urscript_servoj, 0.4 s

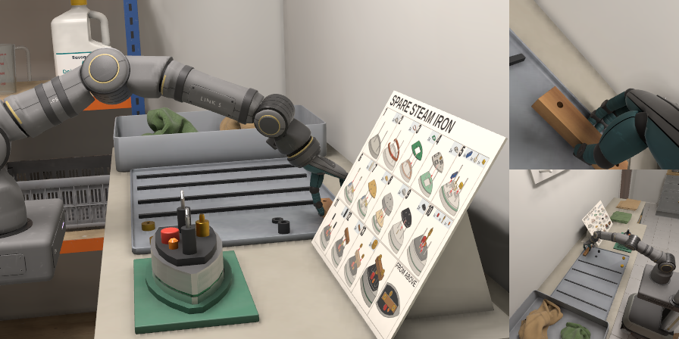R joints -7 59 -31 57 48 37 -34, 693 -65 29, 0 0 -100, 100 1 0, 23, tips 13 21 104, 18 56 105, 4 57 105. Torso joints 464. Base. Camera 355 -1471 467, 13 96 -24, 99 -15 -4
servoj([-0.1205, 1.0275, -0.5339, 1.0000, 0.8384, 0.6434, -0.5848])
rq_move(183)
set_thumb([0.013, 0.021, 0.104])
set_index([0.018, 0.056, 0.105])
set_middle([0.004, 0.057, 0.105])
set_torso([0.464])
set_base([0.000, 0.000, 0.0000])

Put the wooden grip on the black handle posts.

servoj([-0.1248, 0.9399, -0.6066, 0.8789, 0.7531, 0.8400, -0.4629])
rq_move(231)
set_thumb([0.015, 0.041, 0.098])
set_index([0.017, 0.044, 0.101])
set_middle([0.003, 0.049, 0.102])
set_base([0.000, 0.000, 0.0001])
